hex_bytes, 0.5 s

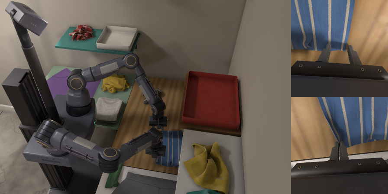R 35 1371 879, 4 100 -1, 97 -4 -22, 2. L 52 1384 1100, 0 100 0, -100 0 7, 44. Base. Camera 2154, -1 70 72, 100 2 0

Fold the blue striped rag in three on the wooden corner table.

800800800800800800F688037FE868800800800996800800800
